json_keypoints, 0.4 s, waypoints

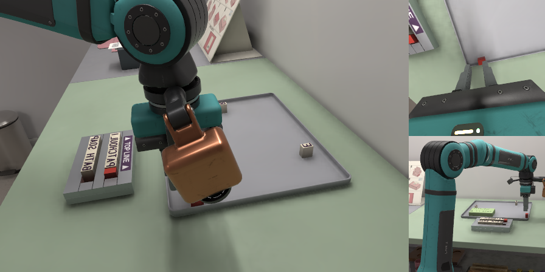R 692 -118 62, 0 1 -100, 97 24 0, 26. Camera 769 -464 349, -10 85 -52, 99 7 -8
{"arm": {"points": [692.8, -118.8, 181.9, 670.0, -123.6, 61.9, 714.6, -112.4, 61.8]}}

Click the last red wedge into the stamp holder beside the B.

{"arm": {"points": [705.5, -122.2, 172.3, 683.5, -127.1, 52.2, 728.1, -116.0, 52.4]}}
